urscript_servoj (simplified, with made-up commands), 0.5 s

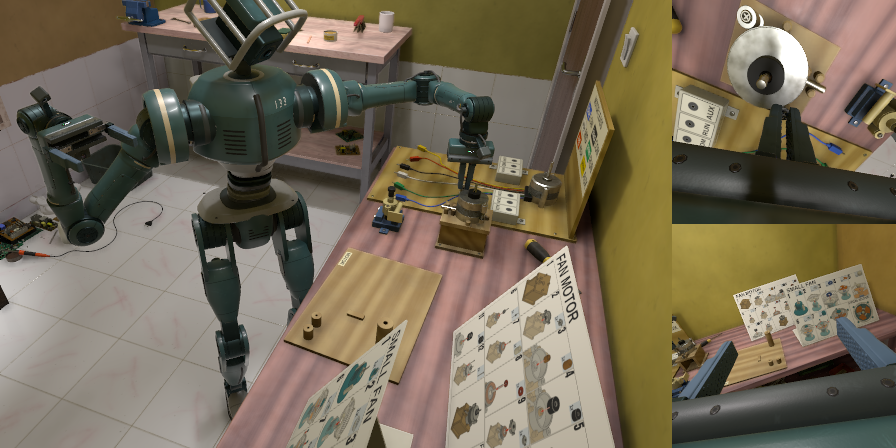R joints 2 42 75 139 -69 86 -1, 282 -352 380, 85 53 -7, 53 -85 -2, 110. L joints 28 90 -18 104 -88 99 -19, 364 484 161, 2 0 -100, -55 -83 -1, 7. Torso joints 475. Base. Camera 1212 -329 804, -73 37 -57, 44 90 3
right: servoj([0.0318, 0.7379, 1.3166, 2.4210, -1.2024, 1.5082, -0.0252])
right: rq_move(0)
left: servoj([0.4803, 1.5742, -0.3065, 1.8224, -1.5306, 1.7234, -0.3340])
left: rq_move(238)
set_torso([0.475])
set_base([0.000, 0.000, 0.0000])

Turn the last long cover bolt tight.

right: servoj([0.0320, 0.7389, 1.3166, 2.4216, -1.2023, 1.5078, -0.0239])
left: servoj([0.4774, 1.5731, -0.3049, 1.8223, -1.5343, 1.7277, -1.3537])
left: rq_move(255)
set_base([0.000, 0.000, 0.0001])
